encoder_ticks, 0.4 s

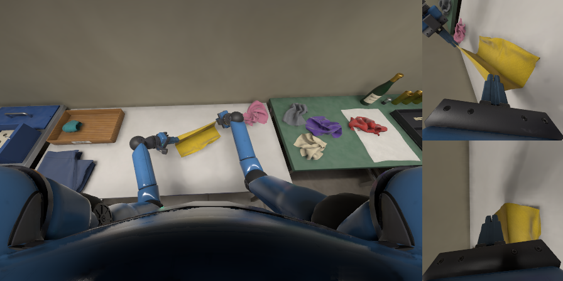R joints -11 20 79 16 -60 -114, 674 -48 130, 56 35 -75, -64 -40 -66, 2. L joints 21 1 98 49 -84 17, 524 210 128, 46 -62 -63, -38 50 -77, 2. Torso joints 752. Base. Head 0 60. Camera 97 0 861, 50 0 -87, 0 -100 0
1924,2272,2945,2226,1366,750,2,2290,2063,3164,2601,1090,2247,2,752,0,0,2048,2048,2731

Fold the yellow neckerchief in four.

1944,2206,2968,2260,1423,705,3,2269,2009,3176,2575,1126,2234,0,752,0,0,2048,2048,2731
